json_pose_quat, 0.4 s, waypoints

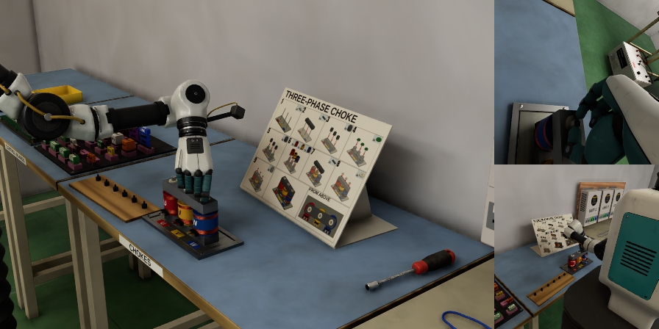R 469 -468 100, -1 1 -100, -49 -87 0, 5, tips 17 33 106, 18 60 107, 7 45 64, -10 42 57, -22 41 52. Base. Camera -216 -1544 663, 56 75 -35, 80 -60 -1
{"arm": {"position": [0.469, -0.468, 0.100], "rotation": [0.003, -0.967, 0.254, 0.004], "gripper": 0.005, "thumb": [0.017, 0.033, 0.106], "index": [0.018, 0.060, 0.107], "middle": [0.007, 0.045, 0.064], "ring": [-0.010, 0.042, 0.057], "little": [-0.022, 0.041, 0.052]}, "base": [0.000, 0.000, 0.000]}

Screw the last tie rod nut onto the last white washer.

{"arm": {"position": [0.470, -0.473, 0.100], "rotation": [0.003, -0.986, -0.169, 0.001], "index": [0.018, 0.061, 0.108], "middle": [0.007, 0.044, 0.065], "ring": [-0.010, 0.041, 0.058], "little": [-0.022, 0.040, 0.053]}}
